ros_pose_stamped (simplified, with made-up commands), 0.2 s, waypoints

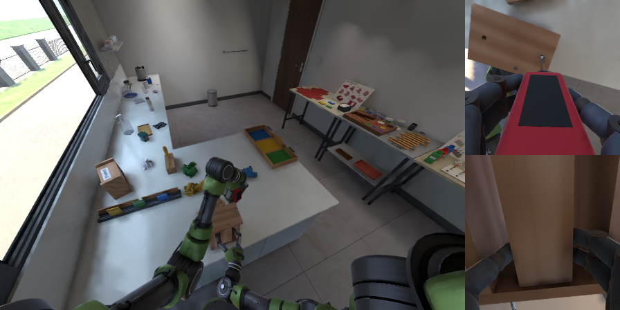R 433 -8 1002, 96 27 0, -27 96 0, 53, tips 0 -35 145, 12 35 146, -12 35 146. L 500 -64 1226, -1 1 -100, 45 -89 -1, 35, tips 0 27 144, 12 -26 146, -12 -25 146. Base. Head -6 43. Camera 116 -9 1850, 72 -7 -69, -10 -99 0
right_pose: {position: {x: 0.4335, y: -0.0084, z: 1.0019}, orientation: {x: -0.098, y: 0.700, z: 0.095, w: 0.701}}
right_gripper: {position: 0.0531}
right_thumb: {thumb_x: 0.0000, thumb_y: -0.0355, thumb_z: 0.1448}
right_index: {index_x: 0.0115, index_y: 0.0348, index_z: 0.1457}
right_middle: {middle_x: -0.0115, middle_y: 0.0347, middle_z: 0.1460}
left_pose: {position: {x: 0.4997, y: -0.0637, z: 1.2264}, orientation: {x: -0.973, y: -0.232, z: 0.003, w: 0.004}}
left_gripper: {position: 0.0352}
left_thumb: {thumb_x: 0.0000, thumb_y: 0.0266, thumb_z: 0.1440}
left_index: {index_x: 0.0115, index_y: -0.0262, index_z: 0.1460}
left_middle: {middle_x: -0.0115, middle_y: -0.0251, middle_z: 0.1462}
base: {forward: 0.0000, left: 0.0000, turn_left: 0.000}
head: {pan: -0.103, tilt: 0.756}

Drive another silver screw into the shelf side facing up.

right_pose: {position: {x: 0.4325, y: -0.0087, z: 1.0017}, orientation: {x: -0.101, y: 0.700, z: 0.098, w: 0.700}}
right_gripper: {position: 0.0382}
right_thumb: {thumb_x: 0.0000, thumb_y: 0.0008, thumb_z: 0.1332}
right_index: {index_x: 0.0115, index_y: 0.0021, index_z: 0.1344}
right_middle: {middle_x: -0.0115, middle_y: 0.0020, middle_z: 0.1347}
left_pose: {position: {x: 0.4995, y: -0.0638, z: 1.2263}, orientation: {x: -0.973, y: -0.232, z: 0.003, w: 0.004}}
left_gripper: {position: 0.0203}
left_thumb: {thumb_x: 0.0000, thumb_y: -0.0091, thumb_z: 0.1264}
left_index: {index_x: 0.0115, index_y: 0.0028, index_z: 0.1350}
left_middle: {middle_x: -0.0115, middle_y: 0.0049, middle_z: 0.1333}
